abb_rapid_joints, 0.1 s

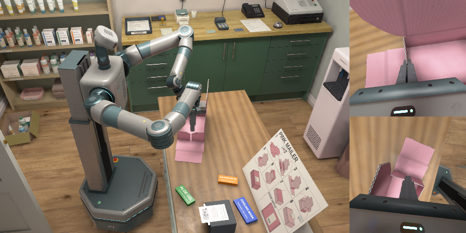R joints 100 35 -90 111 -81 92 -26, 551 -140 114, 0 0 -100, -98 -21 0, 0. L joints 110 26 -122 134 54 -72 117, 552 109 24, 53 0 -85, 0 -100 0, 2. Torso joints 635. Base. Camera 622 -1347 1192, -11 77 -63, 99 13 -1
T_ROB_R: MoveAbsJ [99.9,35.0,-89.7,110.9,-80.6,92.4,-26.1], vmax, fine, tool0;
T_ROB_R: g_MoveTo 0.0;
T_ROB_L: MoveAbsJ [110.0,26.0,-122.4,134.2,54.4,-72.5,116.9], vmax, fine, tool0;
T_ROB_L: g_MoveTo 2.2;
Set_torso [635.0];
Set_base [0.0,0.0,0.0];

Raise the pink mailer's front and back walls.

T_ROB_R: MoveAbsJ [99.0,39.9,-88.5,112.4,-81.0,94.0,-46.9], vmax, fine, tool0;
T_ROB_L: MoveAbsJ [109.7,25.9,-122.6,134.0,54.1,-72.5,116.9], vmax, fine, tool0;
T_ROB_L: g_MoveTo 0.0;
Set_base [0.1,-0.1,0.0];
